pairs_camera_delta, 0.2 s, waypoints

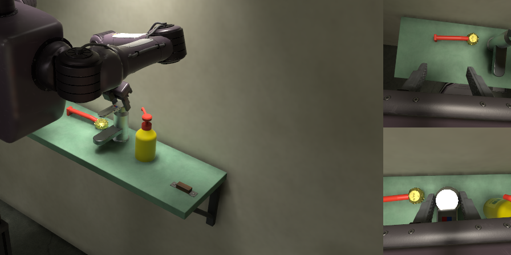R -247 -80 1664, 14 56 81, 87 33 -38, 43. L -473 -181 1607, 14 59 79, 85 34 -41, 70. Base. Camera 971, 9 -85 -53

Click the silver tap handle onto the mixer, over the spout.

R: position x=-1 y=+10 z=+4 rotation rx=-0.8 ry=-0.1 rz=+0.2 grip=-12 | L: position x=+1 y=+0 z=+3 rotation rx=-0.2 ry=+0.4 rz=+0.2 | base forward=+0 left=+0 turn_left=+0.0
